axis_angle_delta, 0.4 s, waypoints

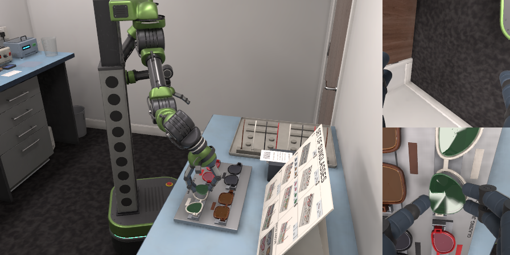R 202 -881 957, 0 0 -100, -97 24 0, 37, tips 0 -27 145, 12 27 146, -12 27 147. L 234 192 790, 51 -16 -84, -82 20 -53, 126, tips 0 75 145, 12 -74 147, -12 -74 147. Base. Camera 40 -1830 1652, 12 89 -44, 99 -14 -2

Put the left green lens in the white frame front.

right position: -0.2 0.4 -0.6; gripper: 2.2; thumb: 0.0 0.6 -0.1; index: 0.0 -0.4 -0.1; middle: 0.0 -0.4 -0.1
left position: 0.0 0.0 0.0
base: 0.0 0.0 0.0
